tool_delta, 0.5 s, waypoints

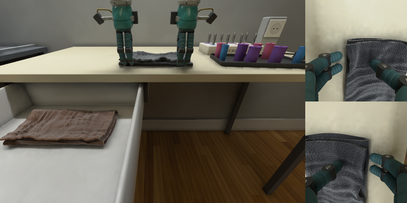R 98 92 473, 1 98 22, 1 22 -98, 46, tips 0 -32 146, 12 31 147, -12 31 147. L -83 92 477, 2 98 22, 1 -22 98, 47, tips 0 32 146, 12 -31 147, -12 -31 147. Base. Head 0 30. Camera 927, 0 50 87, 100 0 0

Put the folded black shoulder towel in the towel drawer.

R499503514502500500499t500499500i500500500m500500500 L500497513498500500499t500500500i500500500m500500500 B500500500 E500500
